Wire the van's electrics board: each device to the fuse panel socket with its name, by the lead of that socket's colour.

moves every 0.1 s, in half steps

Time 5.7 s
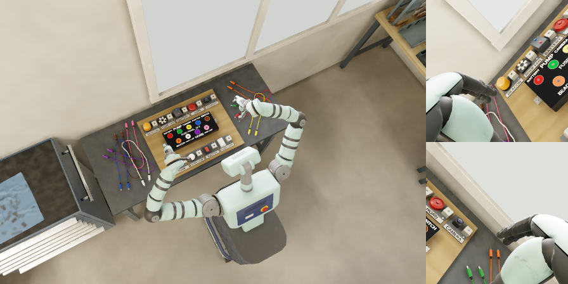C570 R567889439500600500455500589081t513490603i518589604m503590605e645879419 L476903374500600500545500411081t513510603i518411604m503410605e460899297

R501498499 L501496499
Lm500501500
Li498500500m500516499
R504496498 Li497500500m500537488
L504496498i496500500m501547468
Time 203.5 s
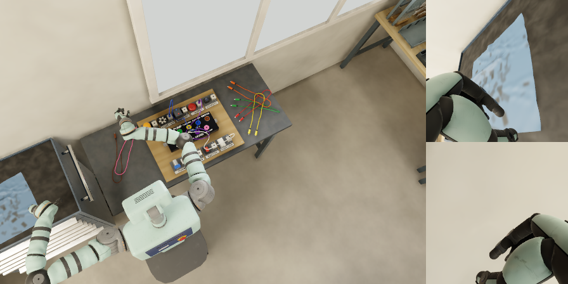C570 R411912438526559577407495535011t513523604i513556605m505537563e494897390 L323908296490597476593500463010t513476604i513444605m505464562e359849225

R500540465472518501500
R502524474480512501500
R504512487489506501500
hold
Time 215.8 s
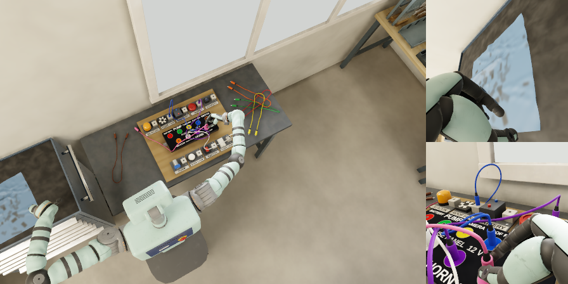C570 R528949437443565450434500575002t514529604i513548605m505538553e566916370 L323908296490597476593500463010t513476604i513444605m505464562e359849225

R501504499
R501506499
R501508496
R501510496
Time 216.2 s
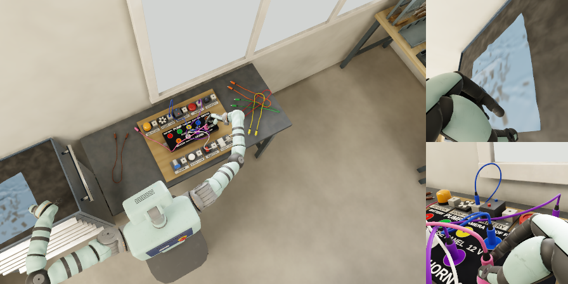C570 R527950437443565451434500575001t514529604i513548605m505538553e565916370 L323908296490597476593500463010t513476604i513444605m505464562e359849225

R503510497
R504512496
R504514496
hold
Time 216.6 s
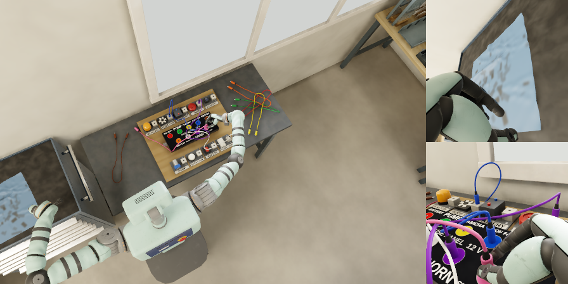C570 R528950437442565451435499576001t515529604i513548605m505538553e565917371 L323908296490597476593500463010t513476604i513444605m505464562e359849225

R504512496t498521491
hold
hold
R501508499t499511496i502488496
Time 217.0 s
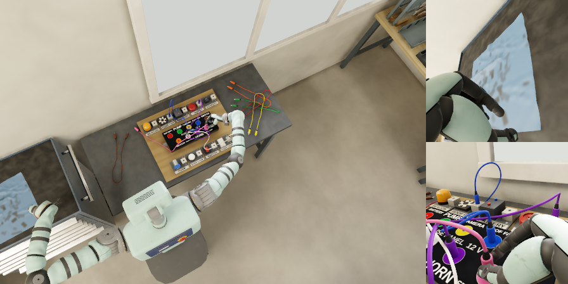C570 R528950437442565451434499576001t515529604i513549605m505538553e565917371 L323908296490597476593500463010t513476604i513444605m505464562e359849225

R500502500t501500500i500499500
R500498500t500499500i500501500
R501496499t500499500i500501500
Rt500499500i500502500
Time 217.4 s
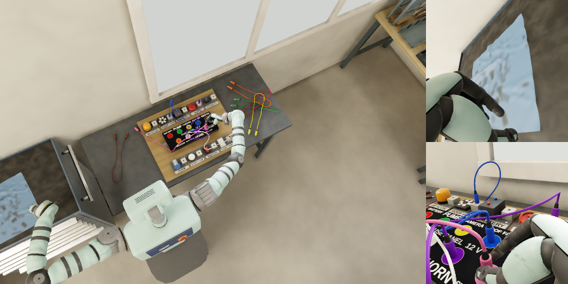C570 R528951437443565450434500575005t516527604i513551606m505538553e565916371 L323908296490597476593500463010t513476604i513444605m505464562e359849225

Rt500498500i500502500
R498492496505500494500t499496499i499504499
R498490496512500487500t499497500
R497488494516500482500t499499500i500503500m500501503
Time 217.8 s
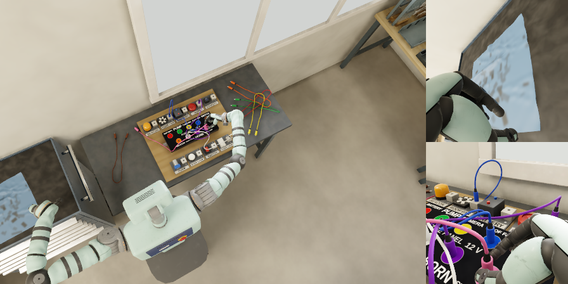C570 R527950437448572454434500575010t515524604i513554605m505538553e567916369 L323908296490597476593500463010t513476604i513444605m505464562e359849225

R497488494516500479500t498500500m500499505
R497488494515500481500t498500500m500497505
R497490494513500485500m500499505
R498492496508500491500m500501503
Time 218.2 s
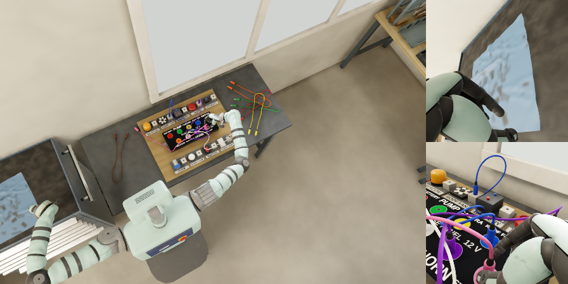C570 R527948437458583462434501575010t513524604i513556606m505536559e572914365 L323908296490597476593500463010t513476604i513444605m505464562e359849225

Rm500501503
hold
R500498500
Rm500500501
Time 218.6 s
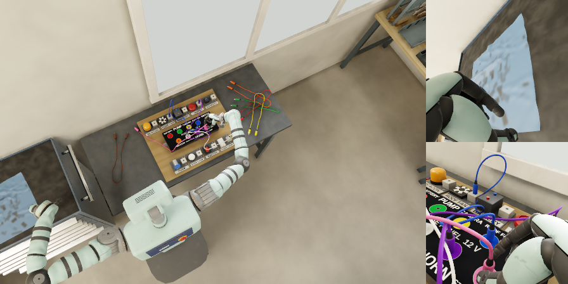C570 R527948437458583463434501576010t513524604i513556606m505537561e573914365 L323908296490597476593500463010t513476604i513444605m505464562e359849225

Rt500502501i500497500m500500501
R503498497t500504501i500494500
R503500497t500504500
Rt500506500i501494500
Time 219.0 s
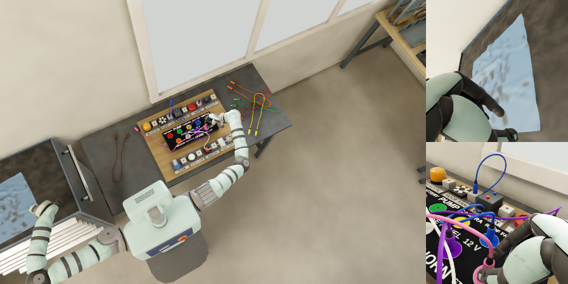C570 R527949437458583463434501576004t513527605i513551606m505537562e573914365 L323908296490597476593500463010t513476604i513444605m505464562e359849225

Rt500506500i500499500
Rt500501499i500497499
Rt500509497i501489496m500500499
Rt501517493i503480492m500500497
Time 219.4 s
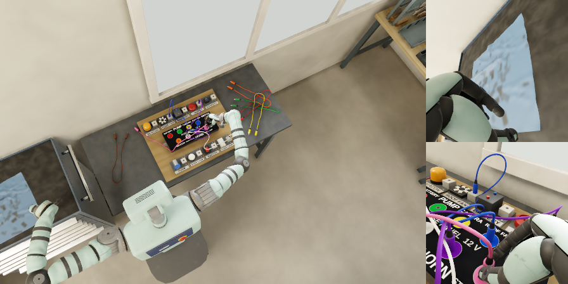C570 R527949437458583463434501576002t513529605i513550606m505537562e573914365 L323908296490597476593500463010t513476604i513444605m505464562e359849225

Rt502522490i504476489
Rm500500497
Rt502522490i504477489m500500497
R500496497501500499500t502522491
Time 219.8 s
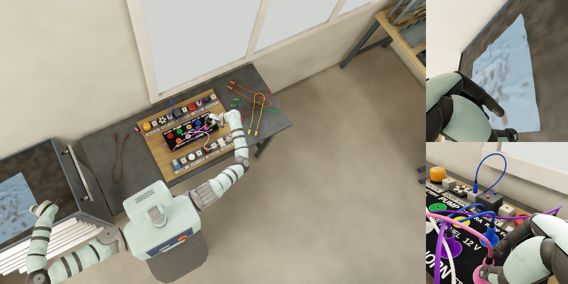C570 R527949437458583463434501576001t513530604i514549606m506537558e573914365 L323908296490597476593500463010t513476604i513444605m505464562e359849225

R500496497508500491500m500500497
R498498496513500485500
R500498494516500482500
R500500494516500482500t503522491m500500498
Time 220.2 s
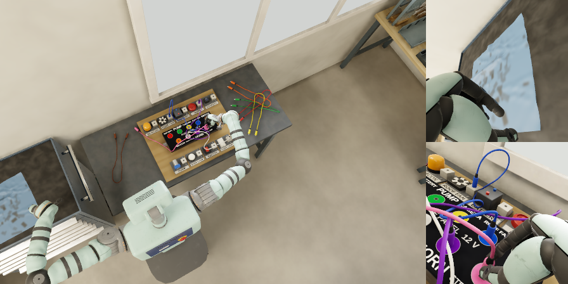C570 R527949437468590472435501576001t513530604i514549605m506537555e575913363 L323908296490597476593500463010t513476604i513444605m505464562e359849225

R498500496516498482500e508502488
R498500496515498484500
R501502496509500490500m500501498
R503506497
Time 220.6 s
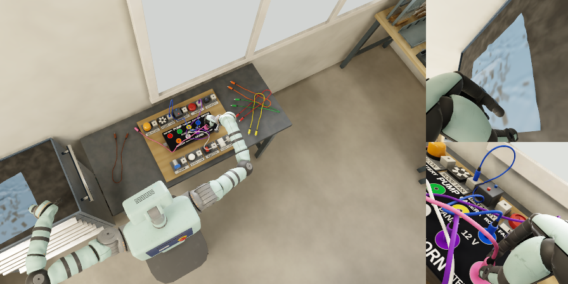C570 R527949436477595480434500575001t513530604i514549605m506538553e577913361 L323908296490597476593500463010t513476604i513444605m505464562e359849225

R504510498
R504514498
R506518497
R507522498
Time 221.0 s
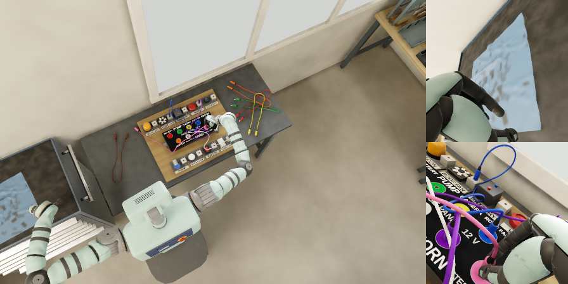C570 R527950436477595480434500575001t514530604i514549605m506538552e577914360 L323908296490597476593500463010t513476604i513444605m505464562e359849225

R507524498
R506524497
R506524497
R506522497
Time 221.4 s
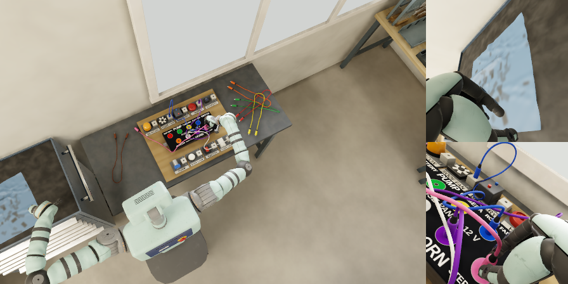C570 R527951436477595480434500576001t514530604i514549605m506538552e576915360 L323908296491597476593500463010t513476604i513444605m505464562e359849225

hold
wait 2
R503512497
R501504499
R501498499
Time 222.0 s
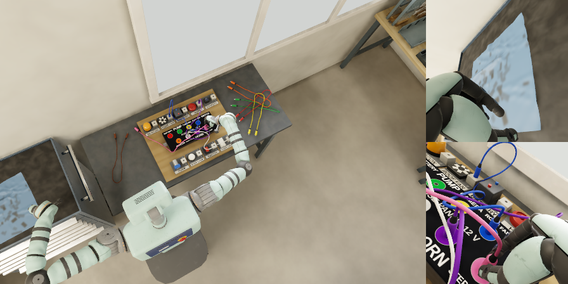C570 R527951437477595480434500576001t514530604i514549605m506538552e576914360 L323908296490597476593500463010t513476604i513444605m505464562e359849225

R501494499
hold
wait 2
Rt501512496i502488496
Rt501500500i500499500
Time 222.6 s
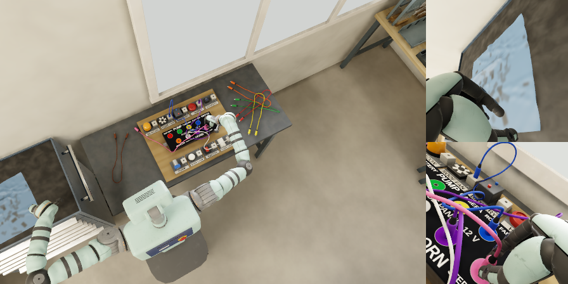C570 R527951437477595479434501575002t514529604i515549606m506538552e577914360 L323908296490597476593500463010t513476604i513444605m505464562e359849225

Rt500499500i500501500
Rt500498500i499501500
Rt500498499i500501499
Rt500497500i500502500
Rt499496500i499505499m500499504
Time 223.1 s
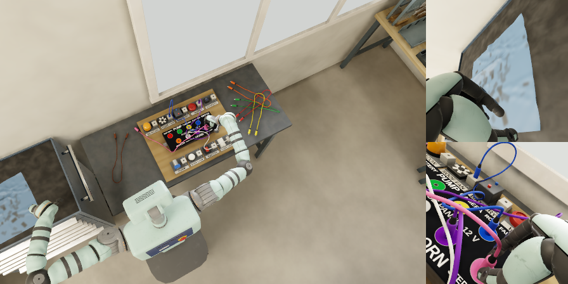C570 R527951437477595479434501575006t514526604i514552606m506538552e577914360 L323908296490597476593500463010t513476604i513444605m505464562e359849225

Rm500498506
Ri499502499m500499507
Ri499501500m500499504
R504486504m500499503
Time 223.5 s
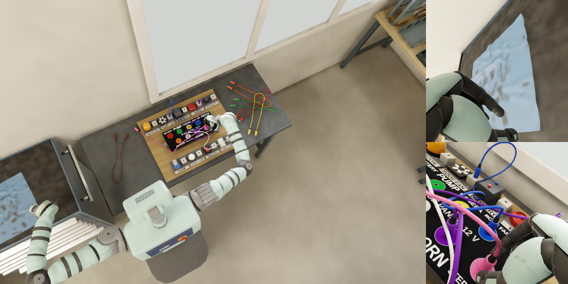C570 R527951437477595479434501575010t513523604i513556605m506536559e577914360 L323908296490597476593500463010t513476604i513444605m505464562e359849225

R512468511m500500502
R516444512501500499500i500499500
R513414512504498496500
R485410502511494488500m500501501
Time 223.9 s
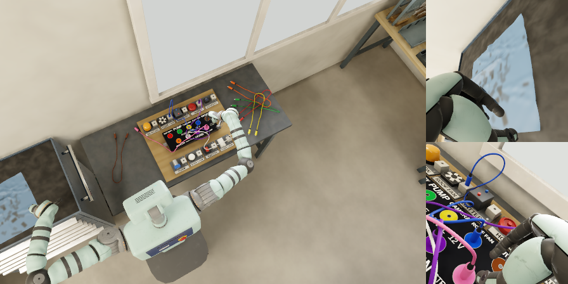C570 R530942439478596480434501575010t513523604i512556605m506536561e578906363 L323908296490597476593500463010t513476604i513444605m505464562e359849225

R434434483519490479500
R399460471524484476500e487482523
R387478467526476478500e472500531
R384492467525468482500e461512537
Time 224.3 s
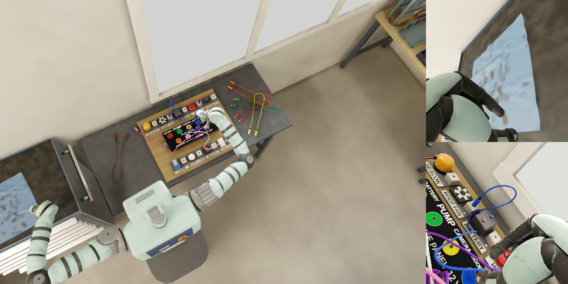C570 R512929436498600496425501567010t513523604i513556605m506537562e576901368 L323908296490597476593500463010t513476604i513444605m505464562e359849225

R384496467525462485500e452518541
R387498467523456486500e443526542
R388498466522448490500e433532541
R392498467521444495500e430532536
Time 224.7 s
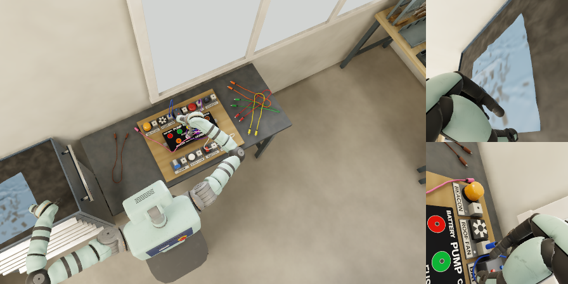C570 R487929430507599515408501538010t513523604i513556605m506537562e564906377 L323908296490597476593500463010t513476604i513444605m505464562e359849225

R398498470518442498500e431528532
R405496471515440498500e429526527
R412498475513440501500
R418500477510440504500
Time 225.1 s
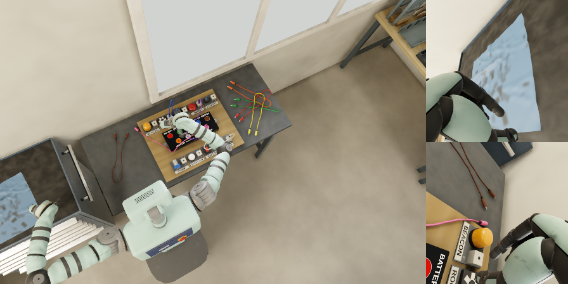C570 R464929424499596529400501494010t513523604i513556605m506537562e548911384 L323908296490597476593500463010t513476604i513444605m505464562e359849225

R425504478510440504500
R431510481507440504500
R435518482504438504500
R447530484504438504500
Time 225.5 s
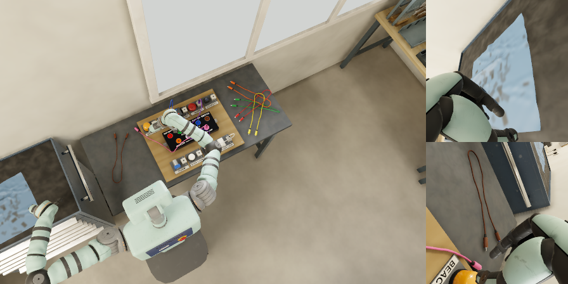C570 R448932420483594529414500449010t513523604i513556605m506537562e533914387 L323908296490597476593500463010t513476604i513444605m505464562e359849225

R457542488504440504500
R470550492504442504500
R484558497503446503500
R494556497501458501500
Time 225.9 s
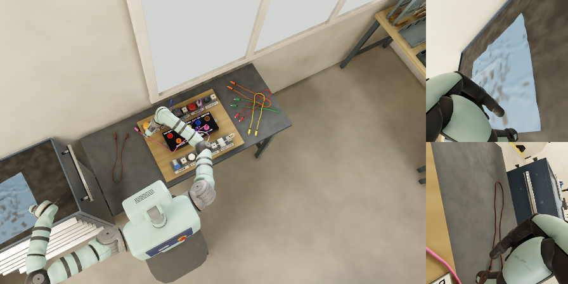C570 R440944419469593521444500417010t513523604i513556605m506537562e520916387 L323908296490597476593500463010t513476604i513444605m505464562e359849225

R499544499501476501500
R503528500500490500500
R506512500
hold
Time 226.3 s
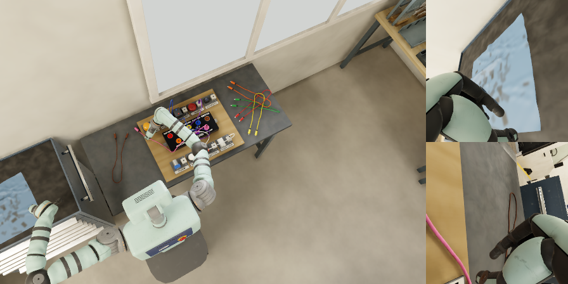C570 R439951419467593517455500411010t513523604i513556605m506537562e516918386 L323908296490597476593500463010t513476604i513444605m505464562e359849225

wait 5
R503498500
hold
R503496500
hold
R504498498
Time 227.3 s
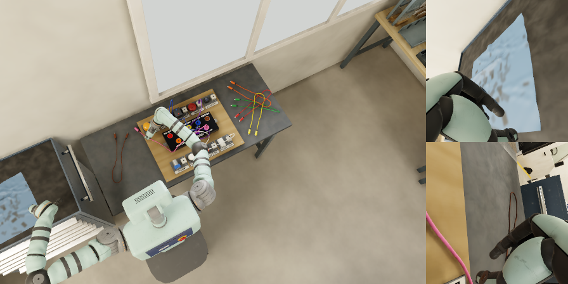C570 R439951419467593517455500411010t513523604i513556605m506537562e516918387 L323908296490597476593500463010t513476604i513444605m505464562e359849225

R503510497
R501522496
R500534494501498501500
R500540494
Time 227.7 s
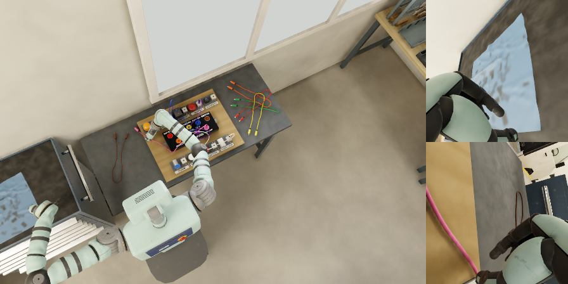C570 R439957418466593517455500411010t513523604i513556605m506537562e516920385 L323908296490597476593500463010t513476604i513444605m505464562e359849225

R501532496
R503520497
R504510498
R503504500
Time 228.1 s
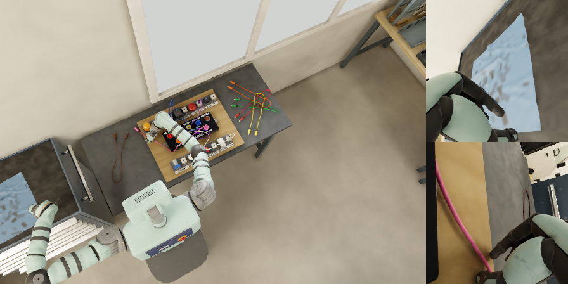C570 R439962418466593517455500411010t513523604i513556605m506537562e515923384 L323908296490597476593500463010t513476604i513444605m505464562e359849225

hold
hold
hold
Rt500504500i501496500
hold
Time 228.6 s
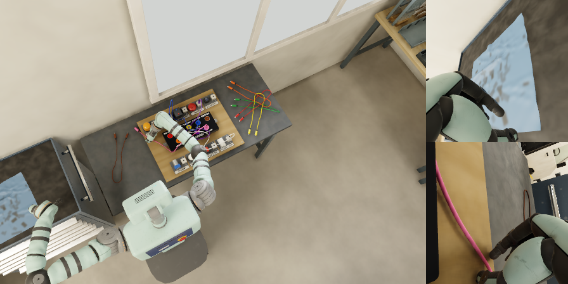C570 R439962418466593517455500411009t513525604i513555605m506537562e515923384 L323908296490597476593500463010t513476604i513444605m505464562e359849225

Ri501495500
Rt500504500i500495500
Ri500494500
Rt500503500i501494500
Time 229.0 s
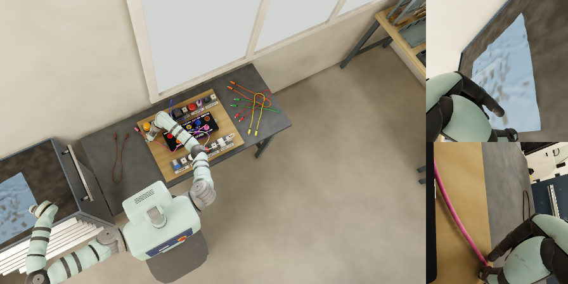C570 R439962418466592517455500411003t513529604i513551606m506537562e515923384 L323908296490597476593500463010t513476604i513444605m505464562e359849225

Rt500504500i501493499
Ri501492499
Rt499504500i501492499
Rt499504500i501493499
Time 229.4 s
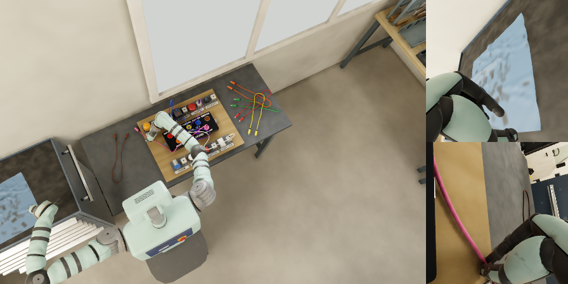C570 R439962418466592517455500411000t513533604i513546606m506537562e515923384 L323908296490597476593500463010t513476604i513444605m505464562e359849225

Rt500504500i501492498
Rt500505500
Rt500506500i501493498
Rt500505498
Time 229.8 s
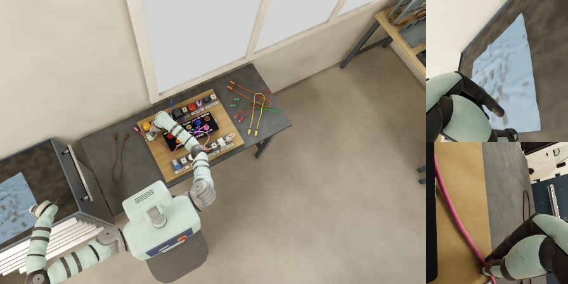C570 R439962418466592517455500411000t513535606i514545606m506537562e515923384 L323908296490597476593500463010t513476604i513444605m505464562e359849225

R503498500t501509496i502488495m500500498
R503492500t501514494i503483493m500500497
R501480499
R501468499t501510497i502489496m500500497
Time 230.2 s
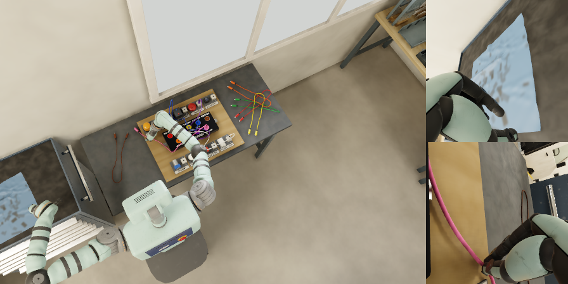C570 R439959418466593517455500411000t512535605i515542605m506537559e515922384 L323908296490597476593500463010t513476604i513444605m505464562e359849225

R503458497t501507498i501492497
R504452498m500500497e500488508
R503444500
R503438500
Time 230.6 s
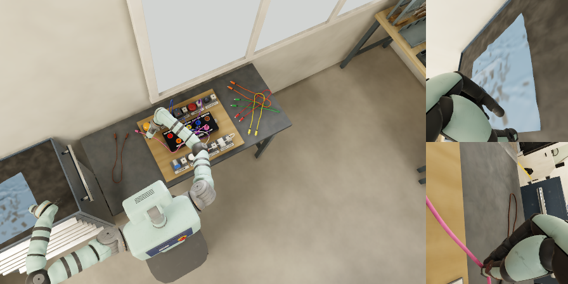C570 R439948418466593517455500411000t512534605i514540605m506537556e516919386 L323908296490597476593500463010t513476604i513444605m505464562e359849225

R501436499
R501436499
R501434499
R503436500t502511497i501493497
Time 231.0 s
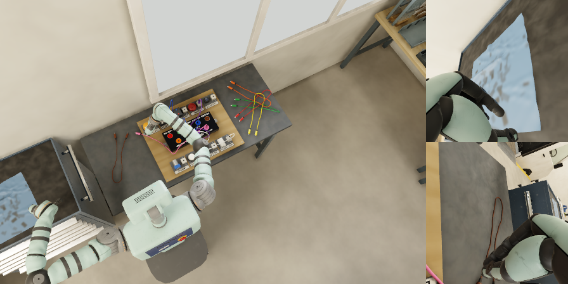C570 R439934418466593517455500411000t511533605i514540604m506537556e517912390 L323908296490597476593500463010t513476604i513444605m505464562e359849225

R503436500t503512497i502492497
R501436499t502504499i500502501
R501444499i499503501m500500503
R503458497m500500504
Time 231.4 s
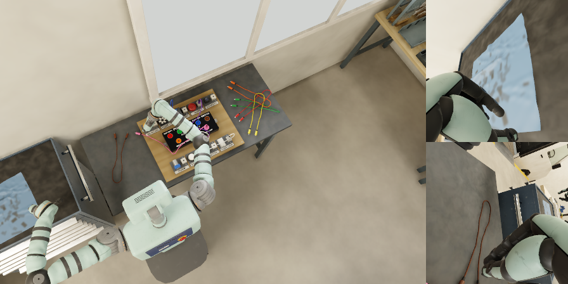C570 R439922418466593517455500411000t511534605i514543606m506537557e517904392 L323908296490597476593500463010t513476604i513444605m505464562e359849225

R504474498t502507498i500495498
R503488500t502505499i500496499
Rt502506499
R501498499t502506498i501496499
Rt502505499i501496499
Rt502504498i501497499
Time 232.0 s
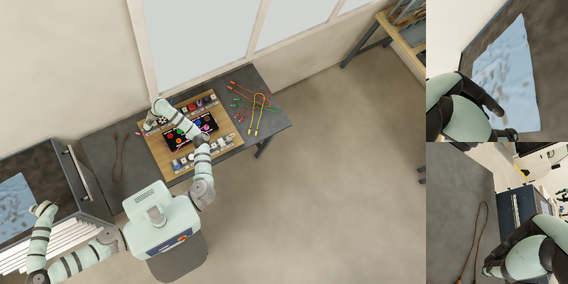C570 R439920418466593517455500411000t511535605i514543605m506537560e517903393 L323908296490597476593500463010t513476604i513444605m505464562e359849225

Rm500500501
Rt501504498i500498499
Rt501504499
Rt502503499i500501500m500500501
Rt502502499
Ri500502500m500500501
Rt501503499
Rt501504499i500501500
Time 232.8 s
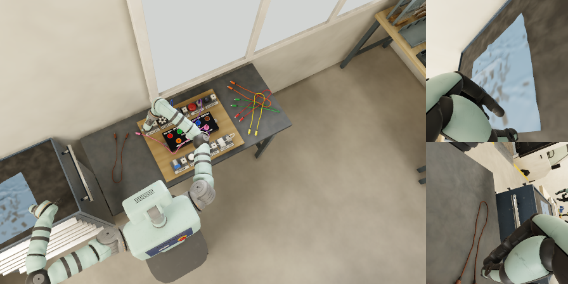C570 R439920418466593517455500411000t511533605i515541605m506537561e517903393 L323908296490597476593500463010t513476604i513444605m505464562e359849225

Rt501505499
hold
Rt501504499
Rt501503499i500502500
hold
hold
hold
Rt501504499
hold
hold
hold
hold
hold
Ri500501500
hold
hold
Rt501503499
Ri500502500
hold
hold
Rt501504499i500501500
hold
hold
Rt501503499
Ri500502500
hold
hold
Rt501504499i500501500
hold
Rm500500499
Ri500502500
Rt501503499
hold
hold
hold
Rt501504499i500501500
hold
hold
Rt501503499i500502500
hold
hold
hold
Rt501504499
Ri500501500
hold
Ri500502500
Rt501503499
hold
hold
hold
Rt501504499i500501500
hold
hold
Rt501503499i500502500
Ri500502500
Ri500502500
hold
Ri500501500
Rt501504499
hold
Ri500502500
Rt501503499i500502500
Ri500502500
Ri500502500
Ri500502500
hold
Rm500500499
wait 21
Ri500502500
Ri500502500
Ri500502500
Ri500502500
Ri500502500
Ri500502500
Ri500502500
Ri500502500
Ri500502500
R501502501i500502500
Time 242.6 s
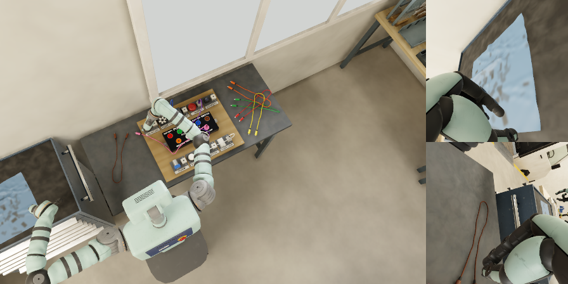C570 R439920418466593517455500411000t511533604i516541605m506537560e517903393 L323908296490597476593500463010t513476604i513444605m505464562e359849225

R502520507500498500500t501498500i500506501m500500501
R502542515500494500500t501491500i499514502m499500502
R502572518500488500500t500487500i498518501m499500503
R502594515500486500500t500490500m500500502
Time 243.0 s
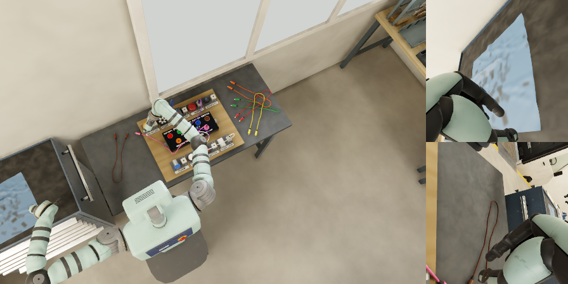C570 R439933421465593514461500408009t511524604i515553607m505537562e514906392 L323908296490597476593500463010t513476604i513444605m505464562e359849225

R502596510500488500500i498507498
R502582504501490499500t501499500
R503560500i499500500
R504536498t501501500i500499500
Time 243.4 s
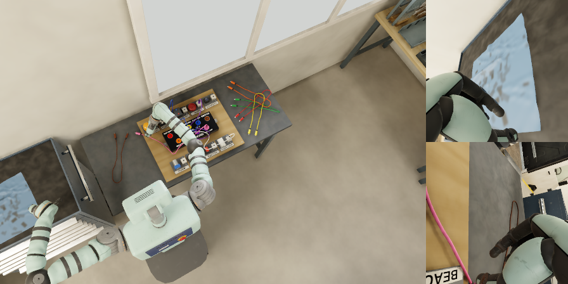C570 R439950422465593512467500406014t512521604i513558606m505537563e510913389 L323908296490597476593500463010t513476604i513444605m505464562e359849225

R504514498501500501500i500499500
hold
R501498499500500500500t500501500i499500500
hold
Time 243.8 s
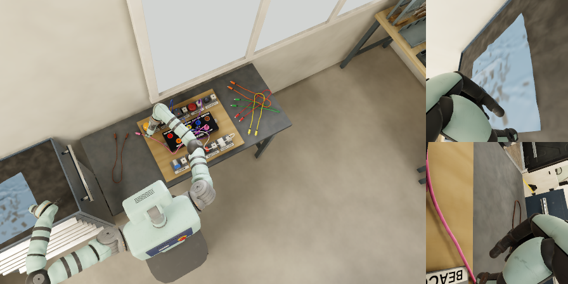C570 R439952422465593512467500406012t512522604i513557606m505537563e509914388 L323908296490597476593500463010t513476604i513444605m505464562e359849225

hold
R503506494
R501520490
R499532489
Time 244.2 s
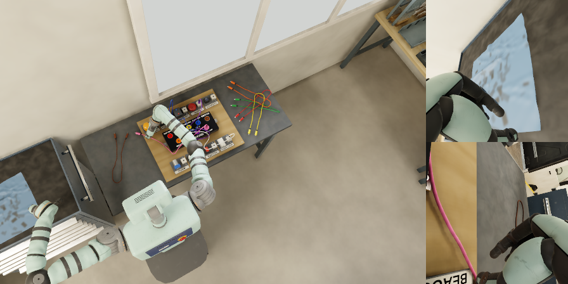C570 R439955421465593513467500406012t512522604i512557606m506537563e509915387 L323908296490597476593500463010t513476604i513444605m505464562e359849225

R501538490
R501532493
R500520497
R501510499
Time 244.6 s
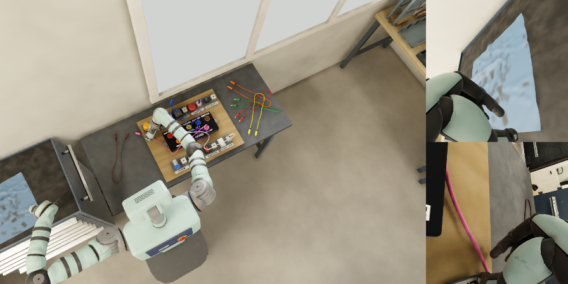C570 R438961420465593513467500406012t512523604i512557606m506537563e508918385 L323908296490597476593500463010t513476604i513444605m505464562e359849225

R504506498
Rt502500501
hold
Rt504500501
hold
Rt503503500i500497500
